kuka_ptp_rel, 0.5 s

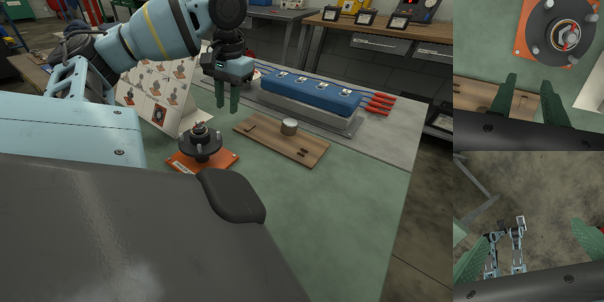R joints 10 137 42 100 134 -92 37, 444 -297 315, 0 0 -100, 0 -100 0, 110. L joints 99 97 -48 115 102 -108 -131, 348 506 175, 0 0 -100, -47 88 0, 33. Torso joints 349. Base. Head 67 42. Camera 166 77 436, 29 69 -67, 92 -39 0

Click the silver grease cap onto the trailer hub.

R: PTP_REL {A1 -0.22, A2 -0.03, A3 -0.10, A4 0.17, A5 -0.10, A6 0.24, A7 0.04}
L: PTP_REL {A1 1.39, A2 -20.07, A3 -1.68, A4 -18.67, A5 -14.17, A6 -3.81, A7 -1.33}
L: GRIP(76.9)
SET_torso({t1 1.8})
